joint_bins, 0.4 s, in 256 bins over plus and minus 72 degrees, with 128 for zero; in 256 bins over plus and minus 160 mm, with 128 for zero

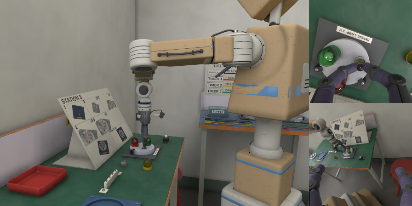R joints 48 74 -14 137 -59 19 -142, 349 -200 366, 38 78 -50, 67 -60 -44, 126, tips 0 -74 146, 0 74 147. L joints 87 47 -104 95 -74 -4 104, 384 345 56, 0 0 -100, -83 56 0, 7, tips 0 11 146, 0 -12 146. Torso joints 530. Base. Camera -321 958 395, 71 -68 -17, -69 -73 1

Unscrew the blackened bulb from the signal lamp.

128 128 128 128 128 128 128 255 128 128 128 128 128 128 130 128 125 129 129 128 170 7 128 149 140 128 97 147 128 128 128 128
